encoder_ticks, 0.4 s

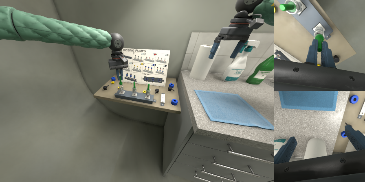R joints 133 74 -104 111 -69 111 -140, 598 -486 302, 0 0 -100, 0 100 0, 110. L joints 124 33 -113 110 115 -77 84, 694 58 149, 0 0 -100, -27 96 0, 10. Torso joints 472. Camera 148 -10 428, 81 -6 -58, -8 -100 0
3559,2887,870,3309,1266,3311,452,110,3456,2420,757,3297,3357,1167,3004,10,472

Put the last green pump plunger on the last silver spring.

3559,2887,869,3310,1266,3311,452,110,3452,2418,746,3301,3350,1181,3006,7,473
